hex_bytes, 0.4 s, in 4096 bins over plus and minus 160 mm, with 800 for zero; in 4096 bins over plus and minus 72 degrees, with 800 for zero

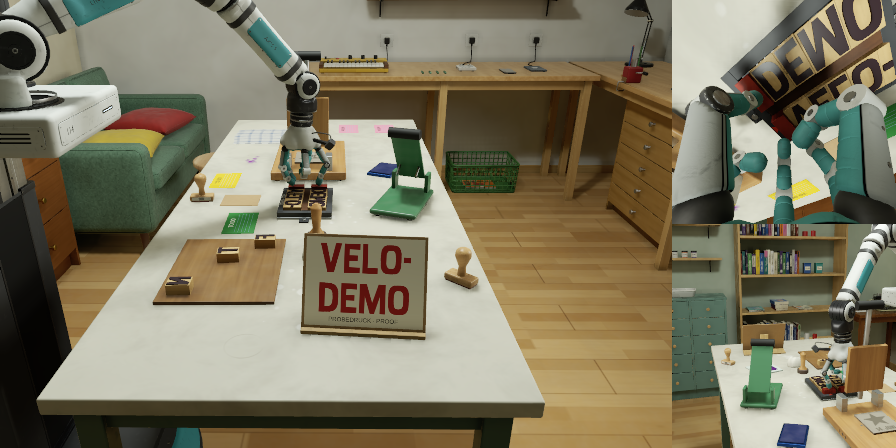R -102 505 1443, -7 100 0, -100 -7 2, 46, tips 0 -52 147, 25 -8 109, 12 17 146, -12 16 147, -25 -8 108. Base. Camera 558, 0 40 91, 100 0 0

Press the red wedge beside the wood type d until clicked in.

7FC80975B800800800B2A8008197EF800800800800800800800800800800800800800800800
